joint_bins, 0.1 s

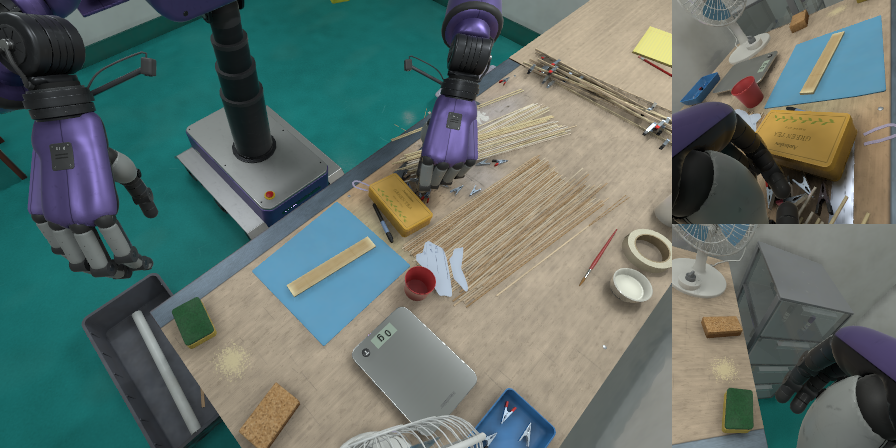R joints 63 74 -39 121 58 -98 74, 692 -608 230, 3 9 -100, 79 -62 -3, 88, tips 26 25 218, 37 139 219, 7 139 219, -22 140 212, -48 143 191. L joints 91 27 -97 81 90 -41 4, 873 44 16, -5 -9 -99, -63 78 -4, 0, tips 29 -65 195, 31 -99 198, 11 -76 116, -17 -71 103, -37 -71 93. Torso joints 354. Camera 1225 -600 866, -40 37 -84, 67 74 0

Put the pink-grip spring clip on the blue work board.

128 128 128 128 128 128 128 133 128 128 128 128 128 128 128 128 128 128 128 128 128 128 128 129 128 129 129 128 127 128 0 128 128 128 128 128 128 128 127 127 128 128 128 128 128 127 128
